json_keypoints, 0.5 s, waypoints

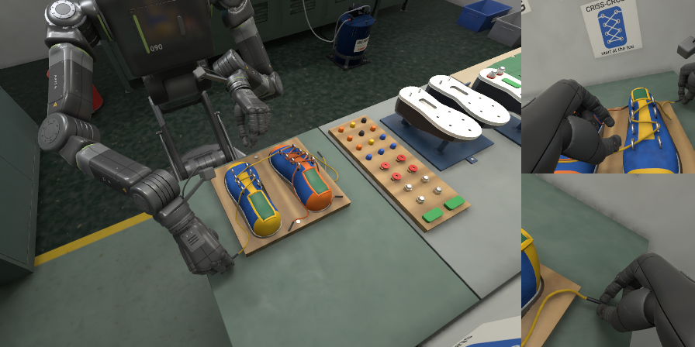R 715 -86 25, 14 27 -95, 98 10 17, 0, tips 15 39 124, 17 55 125, 7 44 66, -10 42 58, -22 41 52. L 494 76 126, 55 -30 -78, -83 -32 -46, 4, tips 15 -33 124, 16 -60 125, 6 -44 75, -10 -40 66, -21 -39 59. Base. Camera 934 -85 604, -56 24 -80, 44 90 -4
{"right": {"points": [697.6, -118.4, 139.6, 704.8, -87.1, 23.5, 724.4, -85.2, 27.0], "thumb": [15.0, 39.1, 124.4], "index": [16.6, 54.9, 125.4], "middle": [6.7, 44.5, 65.7], "ring": [-10.0, 41.6, 57.8], "little": [-21.6, 41.1, 52.5]}, "left": {"points": [427.8, 112.1, 219.4, 483.6, 72.2, 120.2, 503.6, 80.0, 131.3], "thumb": [15.1, -32.9, 124.3], "index": [15.9, -60.5, 125.4], "middle": [6.1, -43.7, 74.6], "ring": [-9.6, -40.3, 65.9], "little": [-21.0, -39.3, 59.4]}, "base": [0.0, 0.0, 0.000]}

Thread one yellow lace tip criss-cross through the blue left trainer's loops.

{"right": {"points": [697.6, -118.5, 131.3, 703.7, -87.2, 15.1, 725.2, -85.1, 18.9], "thumb": [15.5, 34.1, 124.5], "index": [15.9, 59.6, 125.8], "ring": [-10.4, 41.1, 58.5], "little": [-21.3, 41.1, 52.3]}, "left": {"points": [283.4, 126.5, 129.4, 383.3, 98.7, 67.7, 394.5, 112.4, 84.4], "thumb": [15.0, -33.2, 124.4], "index": [15.7, -60.4, 125.6], "middle": [6.1, -43.5, 74.6], "little": [-21.3, -39.3, 59.3]}, "base": [-0.1, 0.2, 0.000]}
